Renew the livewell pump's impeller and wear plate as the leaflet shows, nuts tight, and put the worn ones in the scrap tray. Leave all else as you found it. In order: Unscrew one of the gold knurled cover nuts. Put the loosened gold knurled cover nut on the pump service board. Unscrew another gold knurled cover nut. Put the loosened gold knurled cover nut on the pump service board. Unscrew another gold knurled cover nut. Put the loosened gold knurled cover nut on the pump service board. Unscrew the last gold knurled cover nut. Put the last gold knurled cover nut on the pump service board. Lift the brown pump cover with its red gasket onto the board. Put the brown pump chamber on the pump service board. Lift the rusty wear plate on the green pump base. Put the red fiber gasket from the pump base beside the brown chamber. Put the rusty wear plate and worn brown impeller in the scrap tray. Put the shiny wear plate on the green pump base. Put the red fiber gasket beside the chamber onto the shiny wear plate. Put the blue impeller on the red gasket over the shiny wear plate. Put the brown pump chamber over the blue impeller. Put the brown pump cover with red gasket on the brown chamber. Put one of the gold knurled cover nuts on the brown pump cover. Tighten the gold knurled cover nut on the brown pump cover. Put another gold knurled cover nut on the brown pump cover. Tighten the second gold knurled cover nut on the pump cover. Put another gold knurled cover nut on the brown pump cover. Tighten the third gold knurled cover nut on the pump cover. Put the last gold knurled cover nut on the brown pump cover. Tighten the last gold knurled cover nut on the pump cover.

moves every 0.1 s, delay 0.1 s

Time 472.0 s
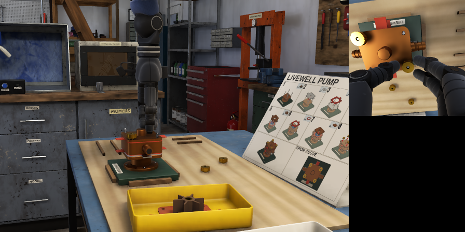C509 R483550517500600500468500595027t500474677i515522678m485524679e527425426

R499499501500481500500
hold
hold
hold
Rt500507500i500496500m500495500
Rt500509500
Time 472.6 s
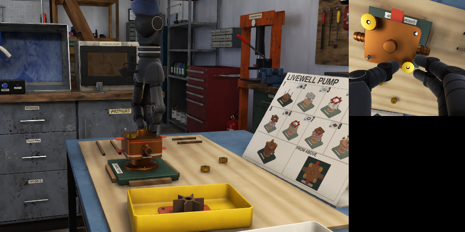C509 R483550517500600500453500588026t500475676i515523678m485523678e526424426

Rt500504500i500496500
Rt500499500i500496500m500495500
Rt500498500i500496500m500495500
R499499501500502500500t500499500i500499500m500499500
R499499500500516500500t500504499m500499499
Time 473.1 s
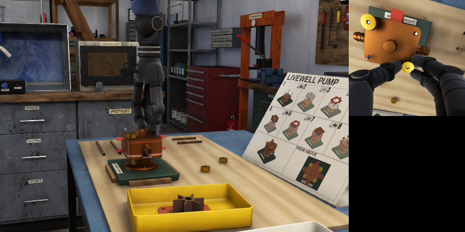C509 R483550518500600500454500589017t500478676i515517678m485518678e526424426

R498499500500532500500t500505499i500499500m500498499e504508498
R498499500500539500500i500499499
R497499501500539499500i500498499m500496499
R497500501500540499500t500504499i500498499e504510500
R497499501500537500500i500498499m500497498
